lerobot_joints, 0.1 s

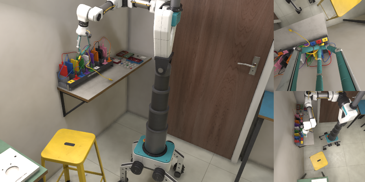R joints 94 18 -98 106 80 -84 58, 569 45 1113, 20 -4 -98, 84 51 15, 0, tips 0 -5 200, 3 3 201, -5 3 201. Torso joints 521. Base. Camera -279 1326 1737, 27 -81 -52, -94 -34 4
{"j1.pos": 94.0, "j2.pos": 18.0, "j3.pos": -98.1, "j4.pos": 106.0, "j5.pos": 80.0, "j6.pos": -84.4, "j7.pos": 58.3, "grip.pos": 0, "thumb_x.pos": 0.0, "thumb_y.pos": -5.3, "thumb_z.pos": 200.5, "index_x.pos": 3.3, "index_y.pos": 3.4, "index_z.pos": 201.1, "middle_x.pos": -4.6, "middle_y.pos": 3.3, "middle_z.pos": 200.9, "t1.pos": 521.0, "forward.pos": 0.0, "left.pos": 0.0, "turn_left.pos": 0.0}

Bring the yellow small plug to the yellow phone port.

{"j1.pos": 97.2, "j2.pos": 19.5, "j3.pos": -96.4, "j4.pos": 101.2, "j5.pos": 84.7, "j6.pos": -88.3, "j7.pos": 48.7, "grip.pos": 6, "thumb_x.pos": 0.0, "thumb_y.pos": 8.2, "thumb_z.pos": 195.3, "index_x.pos": -12.7, "index_y.pos": -7.4, "index_z.pos": 193.9, "middle_x.pos": 10.7, "middle_y.pos": -6.9, "middle_z.pos": 193.8, "t1.pos": 521.0, "forward.pos": -0.2, "left.pos": 0.1, "turn_left.pos": 0.0}
